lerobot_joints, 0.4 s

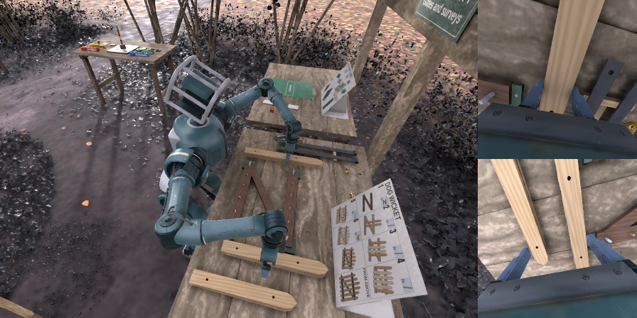R joints 130 71 -119 90 -78 99 -164, 434 -452 144, 0 0 -100, 0 100 0, 110. L joints 116 42 -124 103 -73 71 -127, 460 209 30, -1 0 -100, -2 100 0, 50. Torso joints 256. Base. Camera 407 -818 922, -16 71 -68, 97 24 2
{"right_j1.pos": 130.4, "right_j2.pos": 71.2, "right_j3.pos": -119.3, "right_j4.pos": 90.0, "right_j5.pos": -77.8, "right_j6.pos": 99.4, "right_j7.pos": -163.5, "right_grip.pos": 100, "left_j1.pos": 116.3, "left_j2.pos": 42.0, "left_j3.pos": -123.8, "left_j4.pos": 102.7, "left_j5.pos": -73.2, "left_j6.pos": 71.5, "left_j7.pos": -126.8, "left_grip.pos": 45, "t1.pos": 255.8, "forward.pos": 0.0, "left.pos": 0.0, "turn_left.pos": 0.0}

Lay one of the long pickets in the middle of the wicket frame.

{"right_j1.pos": 130.5, "right_j2.pos": 71.3, "right_j3.pos": -119.3, "right_j4.pos": 90.0, "right_j5.pos": -77.8, "right_j6.pos": 99.4, "right_j7.pos": -163.5, "right_grip.pos": 100, "left_j1.pos": 118.5, "left_j2.pos": 42.0, "left_j3.pos": -122.1, "left_j4.pos": 102.3, "left_j5.pos": -71.1, "left_j6.pos": 74.6, "left_j7.pos": -127.2, "left_grip.pos": 36, "t1.pos": 255.8, "forward.pos": -0.1, "left.pos": 0.1, "turn_left.pos": 0.0}
